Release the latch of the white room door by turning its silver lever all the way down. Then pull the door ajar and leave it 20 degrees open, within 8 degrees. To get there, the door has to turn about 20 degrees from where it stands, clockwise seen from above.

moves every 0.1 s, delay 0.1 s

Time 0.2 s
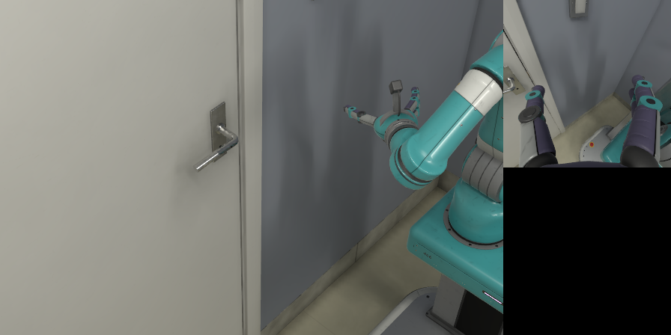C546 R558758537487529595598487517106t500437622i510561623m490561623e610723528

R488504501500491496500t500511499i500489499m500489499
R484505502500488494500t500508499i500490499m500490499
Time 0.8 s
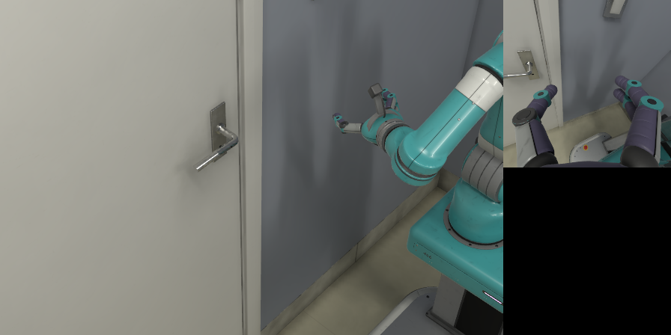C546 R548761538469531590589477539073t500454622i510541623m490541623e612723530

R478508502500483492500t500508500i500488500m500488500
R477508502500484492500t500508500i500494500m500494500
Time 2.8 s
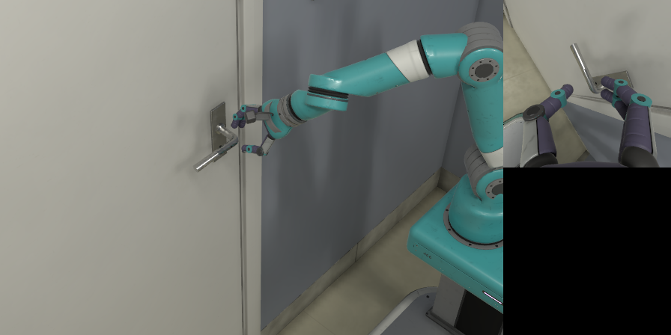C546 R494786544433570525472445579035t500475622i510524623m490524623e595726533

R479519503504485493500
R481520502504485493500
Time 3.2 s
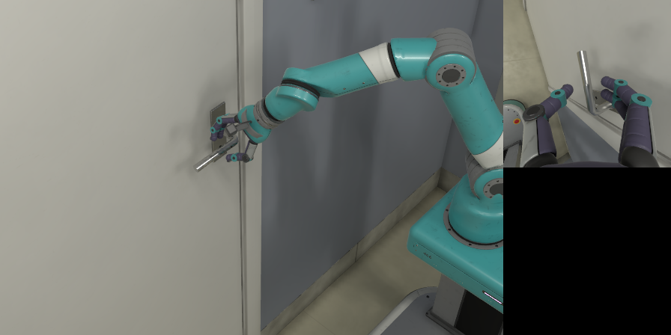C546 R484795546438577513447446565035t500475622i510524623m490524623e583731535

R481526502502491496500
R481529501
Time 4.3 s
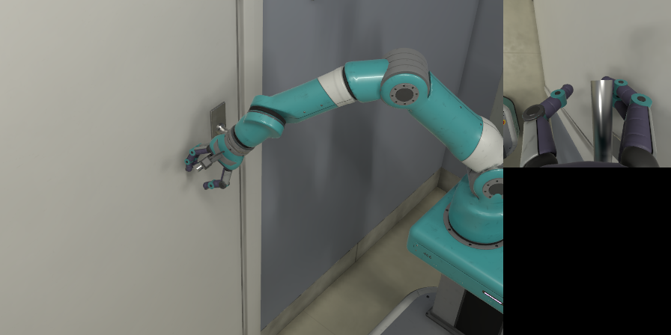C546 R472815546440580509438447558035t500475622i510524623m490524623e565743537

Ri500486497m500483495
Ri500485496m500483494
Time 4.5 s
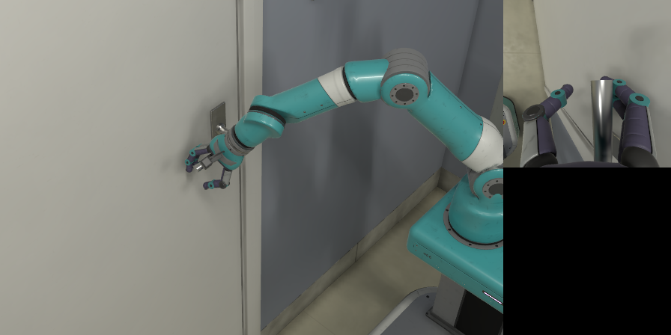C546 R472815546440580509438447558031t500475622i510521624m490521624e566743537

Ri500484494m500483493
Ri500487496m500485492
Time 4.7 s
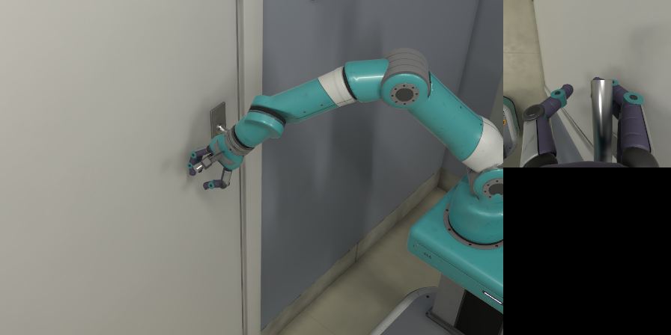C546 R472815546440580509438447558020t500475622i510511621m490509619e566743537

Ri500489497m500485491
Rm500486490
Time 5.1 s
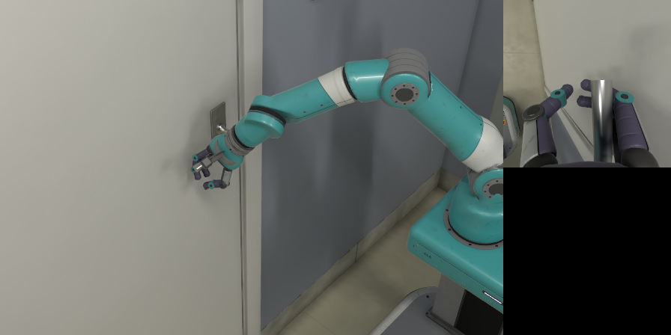C546 R472815546440580509438447558006t500475622i510499617m490492609e566743537

Rm500489488
Rm500490487
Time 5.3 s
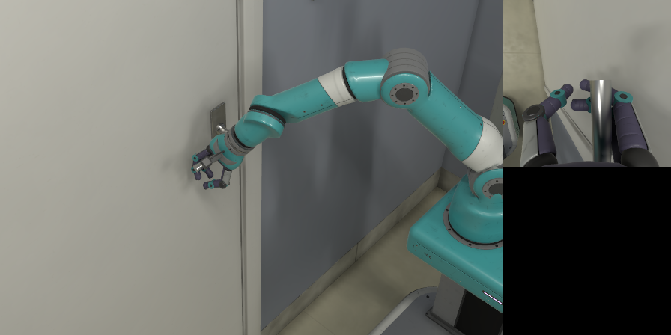C546 R472815546440580509438447558003t500475622i510498617m490486603e565743537

Rm500491487
R500501500m500495490
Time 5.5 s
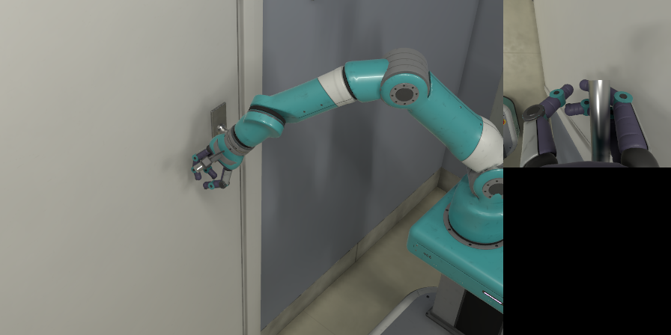C546 R472815546440580509438447558000t500475622i510498617m490480596e565743537

R500504500501500500500
R499507500504500500500
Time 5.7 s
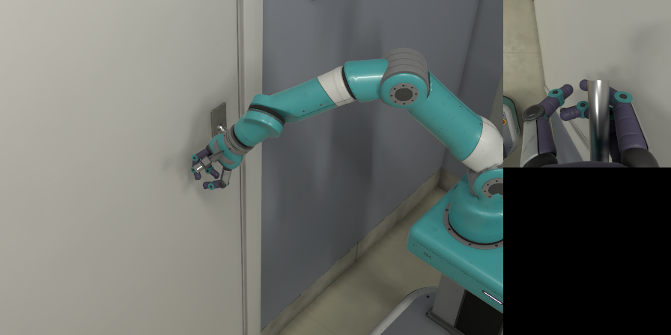C546 R471815546441580509438447558000t500475622i510498617m490478591e565743537

R497513503509500501500
R497517505513499501500
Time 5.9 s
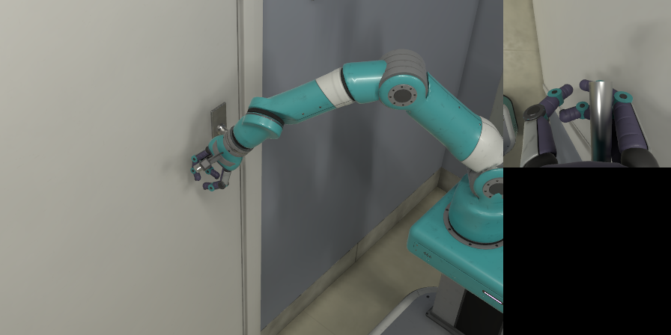C546 R471817547441580512437445555000t500474622i510498617m490478589e565744537

R498516505516498502500
R499513506517497503500
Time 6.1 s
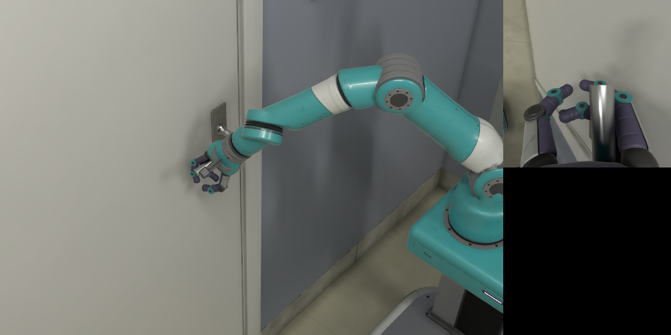C546 R470820549441578519436440549000t500474622i510498617m490477589e563745536

R500511506517496503500
R500510506517495503500
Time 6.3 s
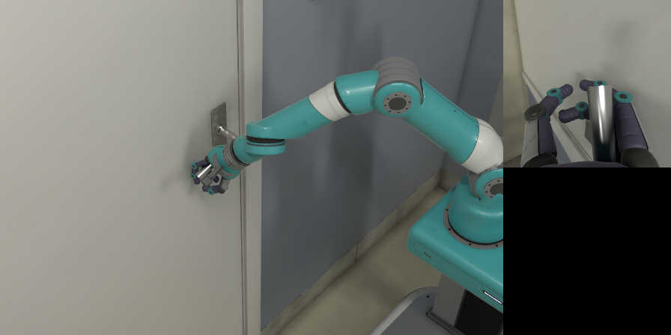C546 R470822550439575526436434539000t500474622i510498617m490477589e562746535

R500509506517494503500
R500508506516493503500
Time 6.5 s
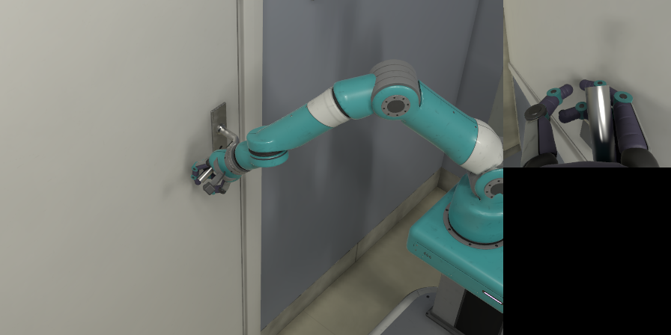C546 R471824552437571532435430528000t500474622i510498617m490477589e561747534

R500508505515491503500
R500509505514489503500
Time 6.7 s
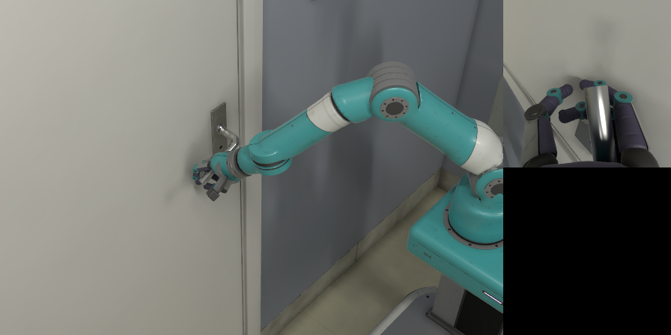C546 R471825553435567535433427516000t500474622i510498617m490477589e561748534

R501509505513488502500
R500509506512488501500
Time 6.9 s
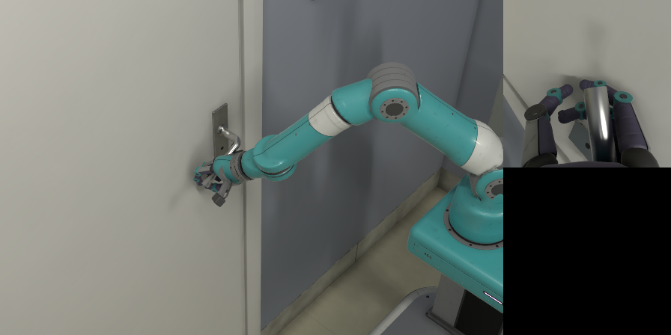C546 R471826554432563536433426503000t500474622i510498617m490477588e560748534

R500509506510489501500
R501509506507490500500
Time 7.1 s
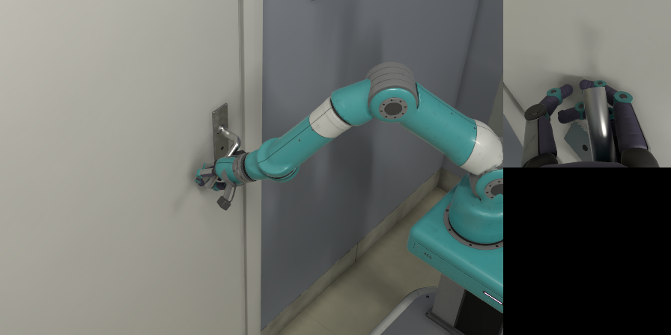C546 R471828555429561536432427491000t500474622i510498617m490477588e560749534

R501508505505492500500
R501507504503494501500
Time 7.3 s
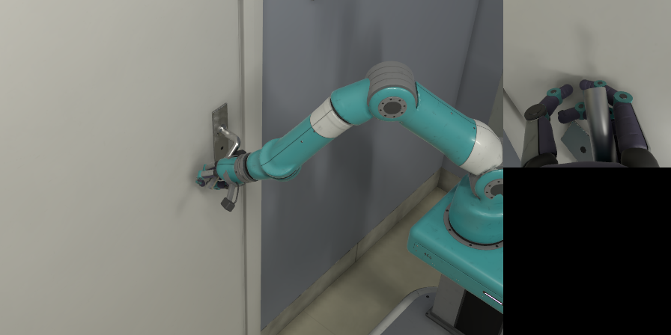C546 R472828555428561534432429483000t500474622i510498617m490477588e560749535

R503507502
R506507499498501503500
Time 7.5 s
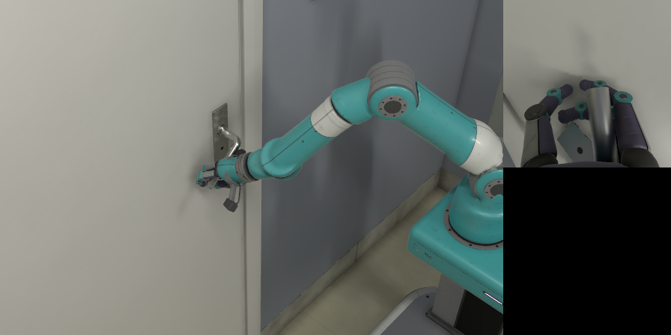C546 R472828555427561532432430478000t500474622i510498617m490477588e560748535

R512507494497505502500
R516506489496508501500
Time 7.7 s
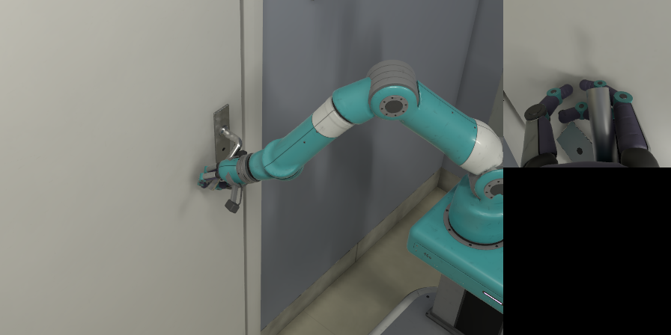C546 R473828554428561533431430479000t500474622i510498617m490477588e561748535

R519504481493511502500
R520502475489512504500
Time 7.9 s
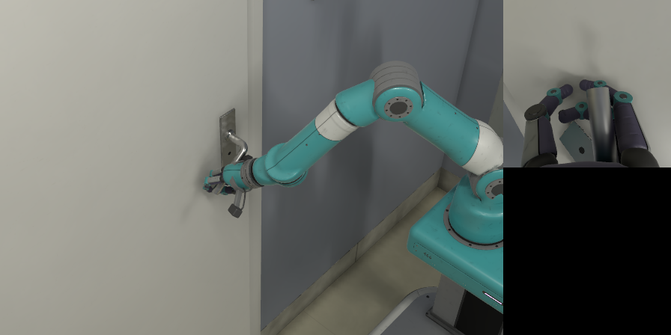C546 R477829550431563536429431486000t500474622i510498617m490477589e562747533

R517498473488511506500
R512495475487510507500
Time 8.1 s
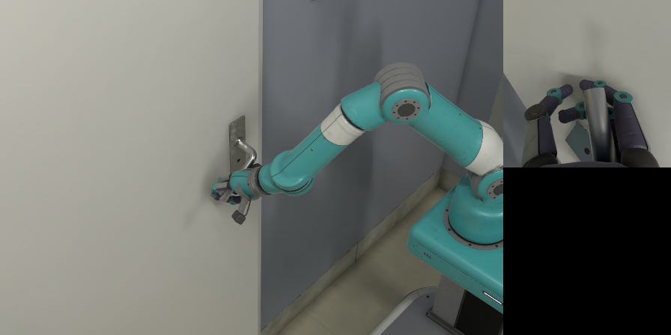C546 R481829544434566537429429500000t500474622i510498617m490477588e564745529

R510493476486509507500
R510493476485508506500
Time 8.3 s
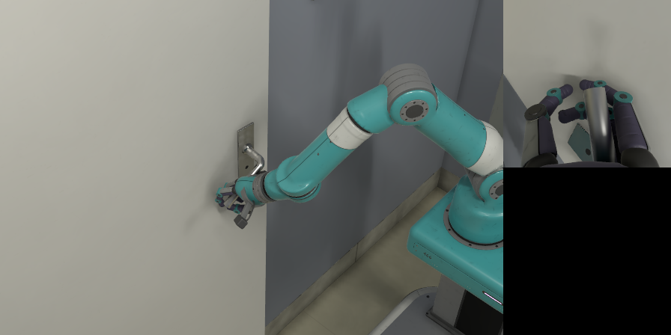C546 R484827539434566536433427512000t500474622i510498617m490477588e566743526

R511492474485508506500
R512491474485508506500
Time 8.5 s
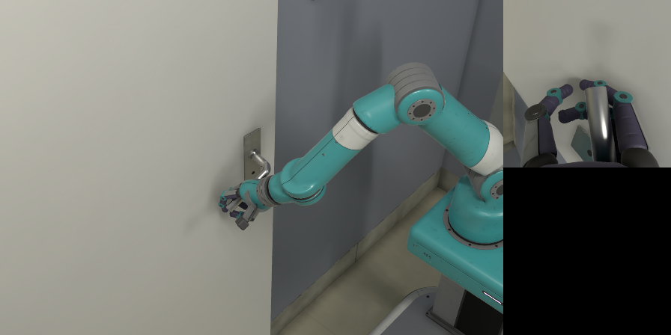C546 R485826535434568534435427521000t500474622i510498617m490477588e568741524

R513490474484508506500
R514490474484508505500
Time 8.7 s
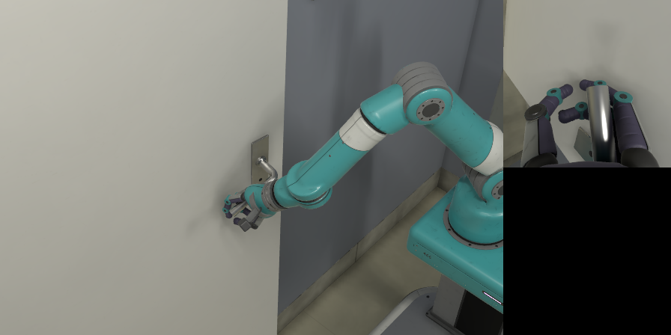C546 R488823527434569530441428536000t500474622i510498617m490477588e571739523

R514489473483507505500
R514489473483507506500
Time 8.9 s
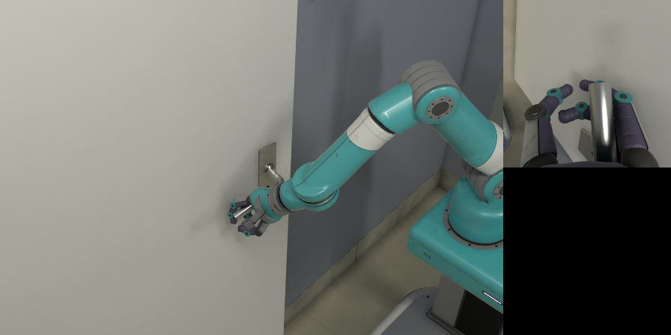C546 R491821521434571526445431548000t500474622i510498617m490477588e574737521

R514488474484507506500
R514488474484506505500
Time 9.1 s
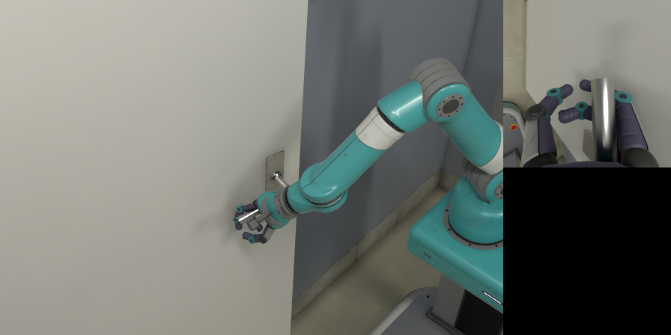C546 R494819515433571521450436559000t500474622i510498617m490477588e577735520

R514489475485504504500
R513490477487504503500
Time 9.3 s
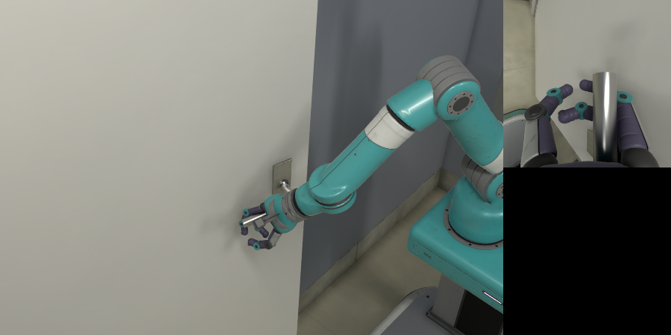C546 R497816510432572516455442568000t500474622i510498617m490477588e581733520

R509492482490503502500
R506495487494502501500
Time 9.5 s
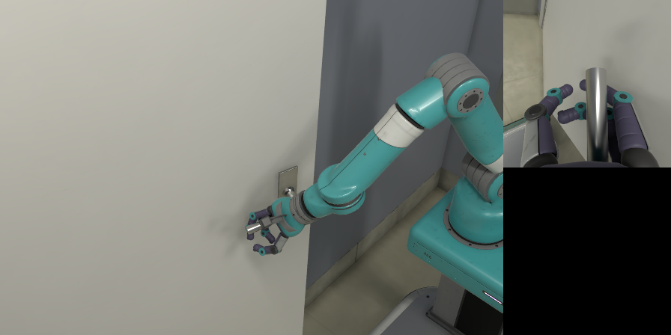C546 R500814505431572512458447574000t500474622i510498617m490476588e584732519

R503497494
R501499498499500500500
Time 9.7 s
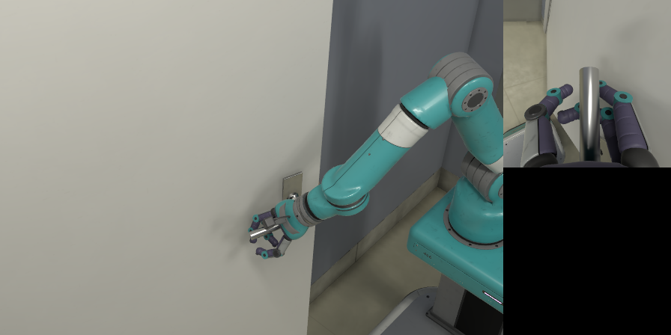C546 R501813503431572511459450576000t500474622i510498617m490476588e585731519

hold
hold
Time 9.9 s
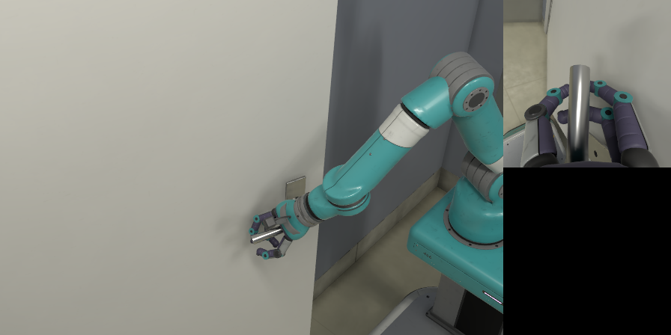C546 R501813502431572510459450576000t500474622i510498617m490476588e586731519

hold
hold
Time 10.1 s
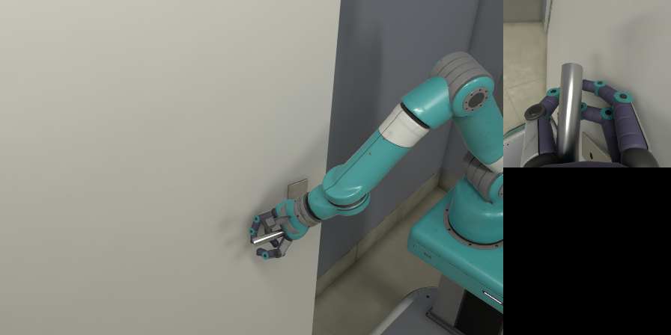C546 R501813502431572510459450576000t500474622i510498617m490476588e586731519

R502500494500501500500t500480502i500507505m500532535
R505500488500503500500t500487502i500502502m500529534
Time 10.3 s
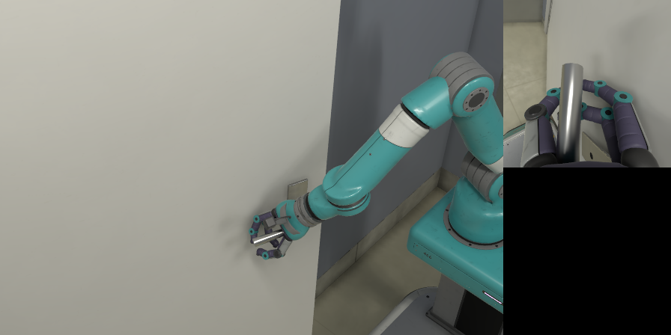C546 R501813502431572510459450576000t500474622i510498617m490477589e586731519

R507498488t500502501i500508501m500534526
R508494493500501500500t500514499i500503498m500513505
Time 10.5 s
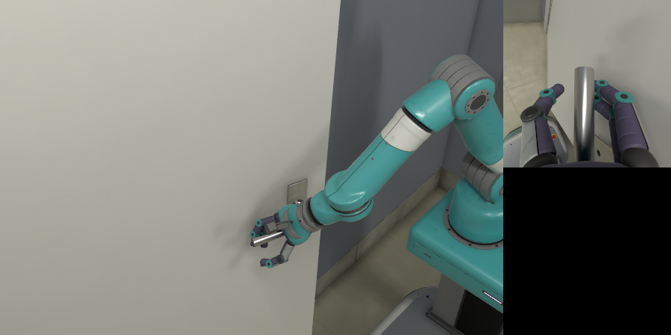C546 R502813499431572512461450577023t500462624i510501620m490498618e586731517

R509488498t500487498i500522504m500521503
R512483501t500488498
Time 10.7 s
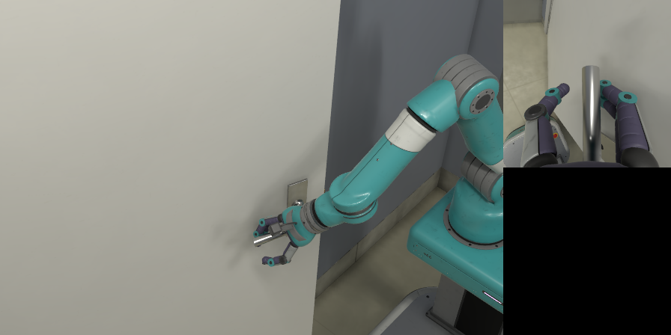C546 R504811498431572512462450577020t500471625i510504618m490507620e587731517

R519477500t500497498
R525471497t500510498m500507501
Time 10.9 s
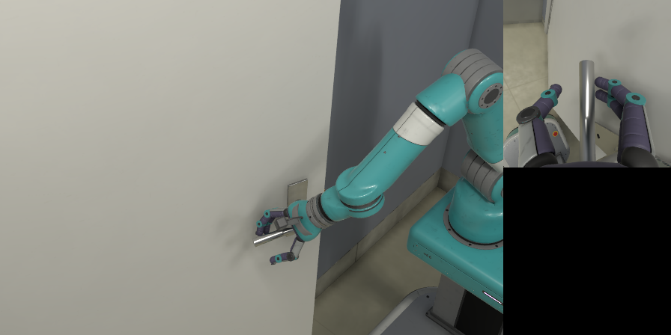C546 R507807498431572512462450578046t500458623i510519623m490519622e591729519

R530469492t500512499
R533469487t500512499
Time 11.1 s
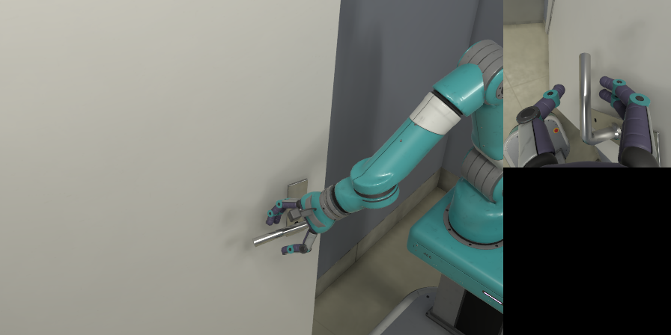C546 R513800497431571512462450578042t500466622i510523623m490523623e597726521

R532473483t500508499i500494499m500494499
R529478481t500502500i500501500m500501500
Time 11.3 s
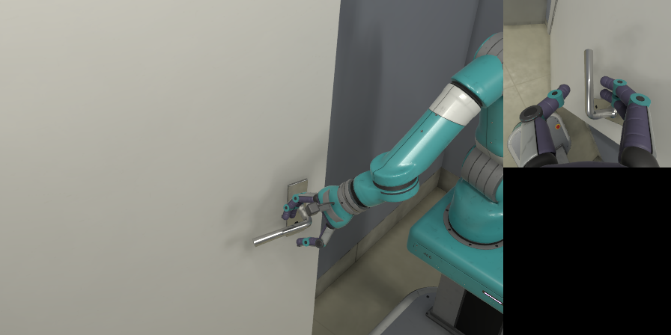C546 R521794494431571512462450578036t500472622i510523623m490523623e604724524

R522485483t500505499i500497499m500497499
R514490488t500501501i500503501m500503501
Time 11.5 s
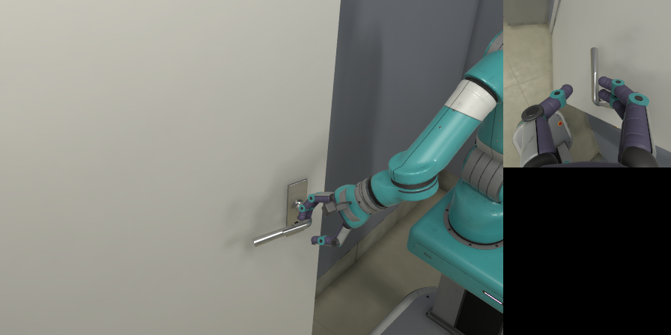C546 R527789490431571512462450577033t500474622i510521623m490521623e608724526

R506495494
hold
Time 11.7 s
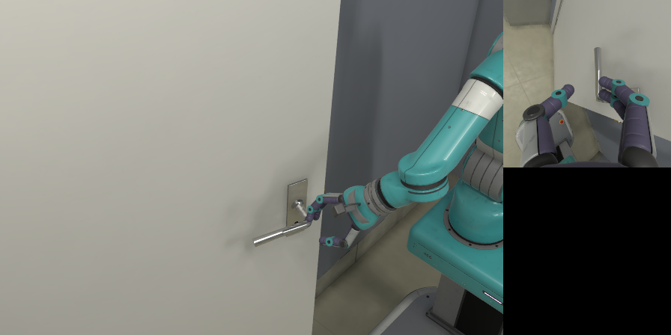C546 R529788488431572512462450578032t500476622i510522623m490522623e609724526

Ri500501500m500501500
hold
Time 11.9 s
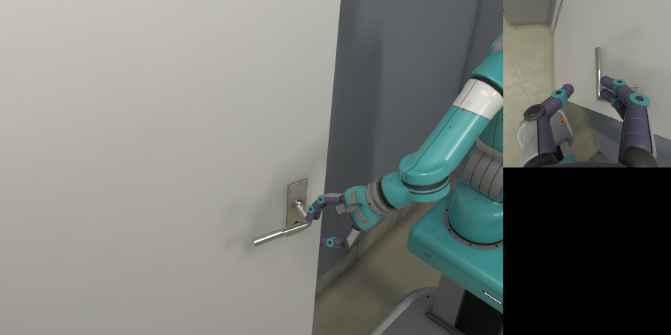C546 R529788488431572512462450577033t500475622i510523624m490523623e609724526

hold
hold
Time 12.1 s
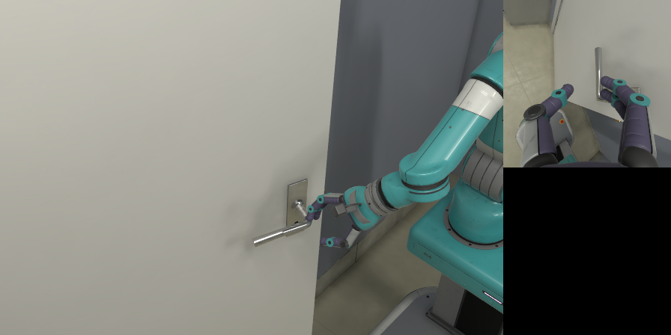C546 R529788488431572512462450578034t500475622i510523623m490523623e609724526

hold
hold
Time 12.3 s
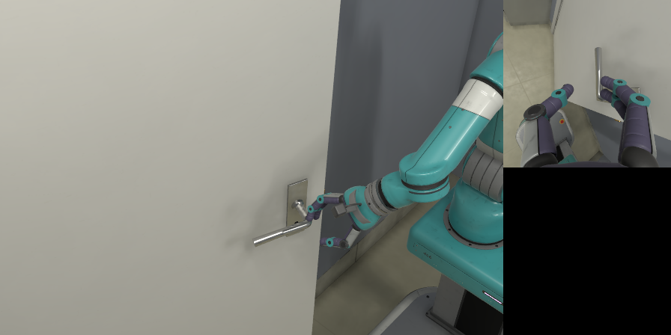C546 R529788488431572512462450578034t500475622i510523623m490523623e609724526

hold
hold
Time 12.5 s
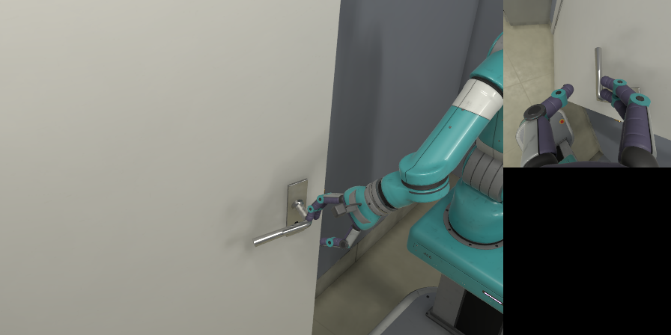C546 R529788488431572512462450578034t500475622i510523623m490523623e609724526

done
